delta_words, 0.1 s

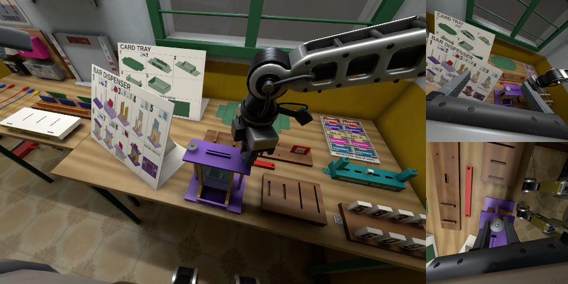R 85 328 241, 0 100 -1, 16 -1 -99, 27. L -278 77 238, 50 50 71, 87 -24 -44, 110. Base. Camera 523, 0 75 66, 100 0 0

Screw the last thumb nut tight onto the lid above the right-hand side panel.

R right 4 down 3 away 3 cw 1 close 27 L right 1 away 1 tipaway 0 B500500500
